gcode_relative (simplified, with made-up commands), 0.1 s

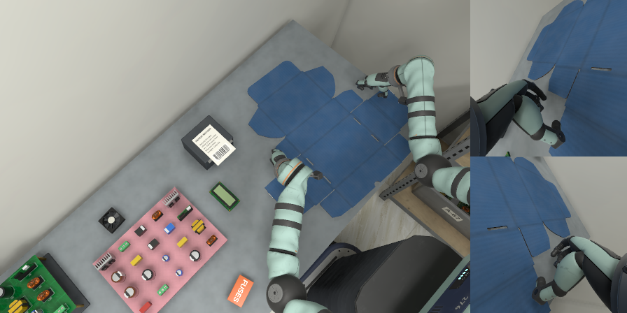R 527 -437 23, -9 -8 -99, 94 32 -11, 30, tips 13 10 91, 13 69 91, 5 37 62. L 551 -21 24, -7 9 -99, -90 43 11, 30, tips 13 -10 91, 13 -69 91, 6 -36 62. Base. Camera 393 304 1096, 25 -23 -94, -69 -73 0

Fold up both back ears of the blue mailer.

T1 G91 G1 X0.5 Y0.9 Z-5.6 A0.0 B0.0 C0.0 S30.4
T2 G91 G1 X-0.1 Y-0.3 Z-5.7 A0.0 B0.0 C0.0 S30.2
